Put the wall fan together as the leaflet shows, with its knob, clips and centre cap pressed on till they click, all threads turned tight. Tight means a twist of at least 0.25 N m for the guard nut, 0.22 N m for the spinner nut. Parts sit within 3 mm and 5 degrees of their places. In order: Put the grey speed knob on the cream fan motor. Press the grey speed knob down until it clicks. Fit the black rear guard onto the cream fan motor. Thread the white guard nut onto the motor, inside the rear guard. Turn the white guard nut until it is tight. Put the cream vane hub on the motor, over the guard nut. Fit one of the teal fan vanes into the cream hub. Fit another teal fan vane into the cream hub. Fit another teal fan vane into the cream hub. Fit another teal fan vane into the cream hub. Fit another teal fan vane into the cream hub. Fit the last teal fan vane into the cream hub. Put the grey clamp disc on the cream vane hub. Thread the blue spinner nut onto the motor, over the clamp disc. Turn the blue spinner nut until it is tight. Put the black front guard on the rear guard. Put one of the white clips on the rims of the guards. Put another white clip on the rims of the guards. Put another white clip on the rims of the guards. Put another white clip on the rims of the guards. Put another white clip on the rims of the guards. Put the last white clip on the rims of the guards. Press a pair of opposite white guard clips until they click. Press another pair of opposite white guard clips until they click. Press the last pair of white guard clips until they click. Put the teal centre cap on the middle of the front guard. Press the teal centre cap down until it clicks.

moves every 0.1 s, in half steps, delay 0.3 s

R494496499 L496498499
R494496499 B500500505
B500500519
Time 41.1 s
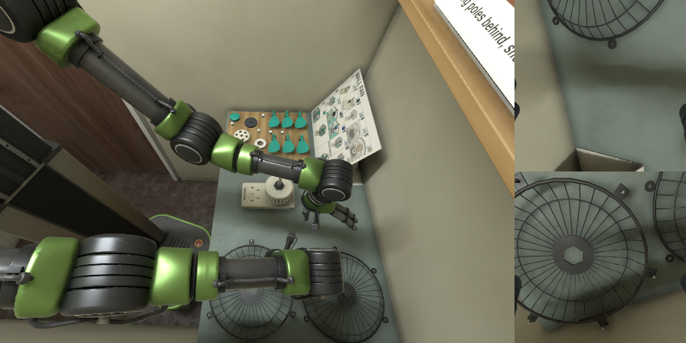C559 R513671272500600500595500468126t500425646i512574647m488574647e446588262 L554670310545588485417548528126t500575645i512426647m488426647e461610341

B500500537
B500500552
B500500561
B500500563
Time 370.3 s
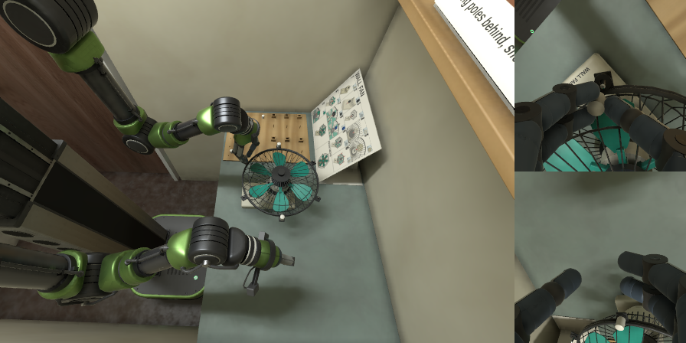C559 R511659279534594505408532521030t500476646i512523647m488523647e399649267 L489668368495600492575509565004t500511646i512491647m488489647e403649376

L496510503
hold
L497506501
hold
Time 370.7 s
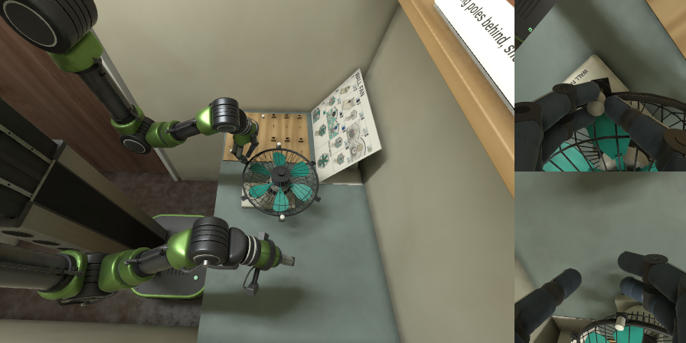C559 R511659279534594505408532521030t500476646i512523647m488523647e399649267 L489670369496600491575509565004t500511646i512491647m488489647e401649376

L498504499
L498504499
L498504499
L498506499
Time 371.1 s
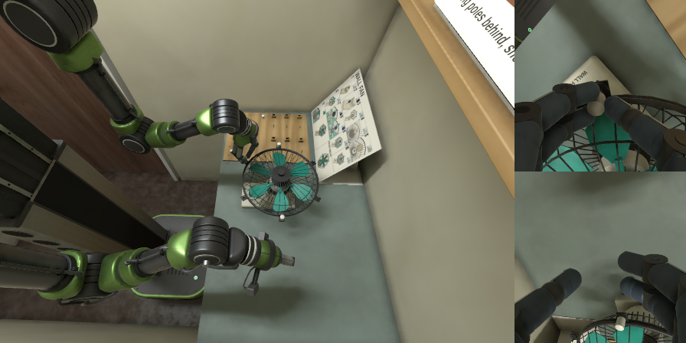C559 R511659279534594505408532521030t500476646i512523647m488523647e399649267 L489671370496600491575509565004t500511646i512491647m488489647e400649377

L498508499
L498508499
hold
hold
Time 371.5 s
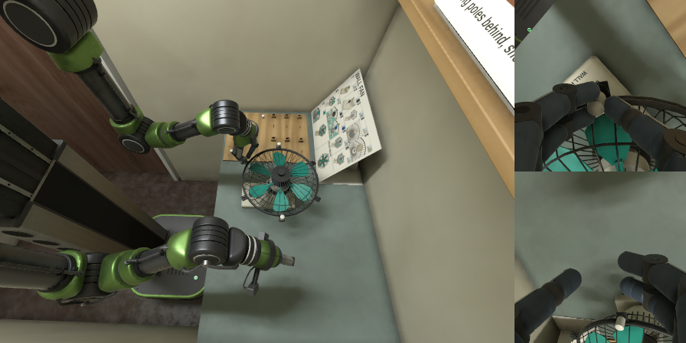C559 R511659279534594505408532521030t500476646i512523647m488523647e399649267 L489672369496600491575509565004t500511646i512491647m488489647e400649377

hold
hold
Lt500498499i500501499m500502499
Lt500499500i500501500m500499500
Lt500502500i500498500m500498500
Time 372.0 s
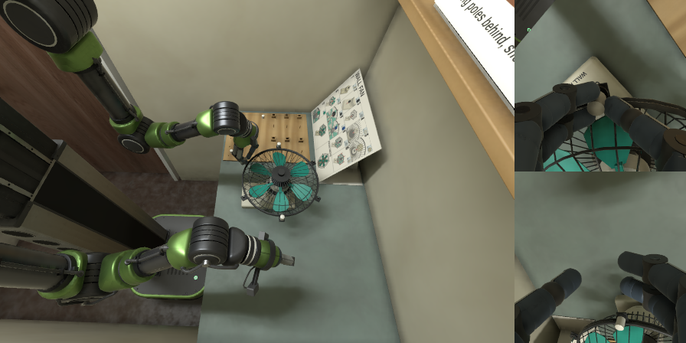C559 R511659279534594505408532521030t500476646i512523647m488523647e399649267 L489673369496600491575509565004t500511646i512491647m488489647e400649377

Lt500503500i500497500m500497500
Lt500504500i500496500m500496500
Li500496500
Li500496500
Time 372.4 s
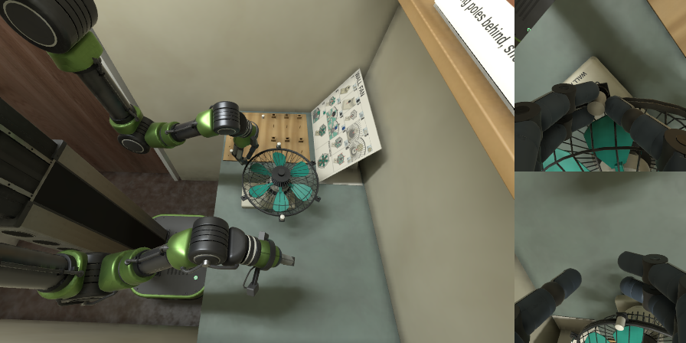C559 R511659279534594505408532521030t500476646i512523647m488523647e399649267 L489673369496600491575509565007t500513646i512489647m488488647e400649377

Li500498500
L499498502
hold
L496484503500498500500
L493464505500496500500m500501500
L481460519500480500500
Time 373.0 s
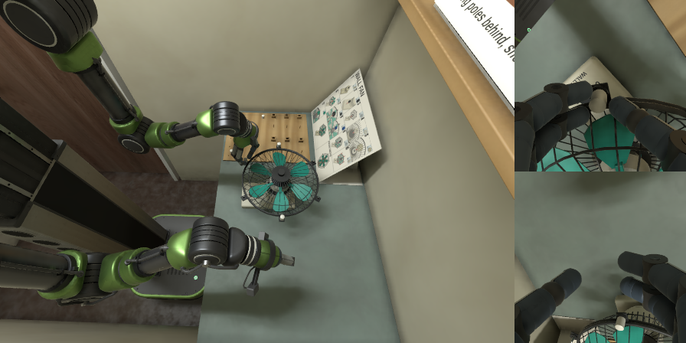C559 R511659279534594505408532521030t500476646i512523647m488523647e399649267 L489672369496600491575509565014t500516646i512485647m488484647e400649377

L462478543500456500500
L449508564502434501500
L449534573501420503500
L456554572501416503500
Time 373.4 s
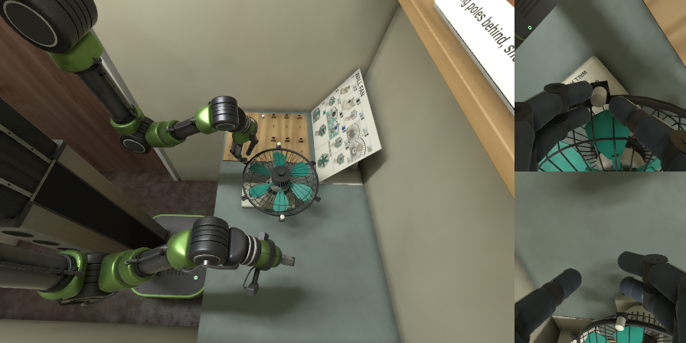C559 R511659279534594505408532521030t500476646i512523647m488523647e399649267 L487668372497600491569509572013t500516646i512485647m488485647e400649377

L470566568501414503500
L474572568503414504500
L474572568503414504500
L469572569502414501500
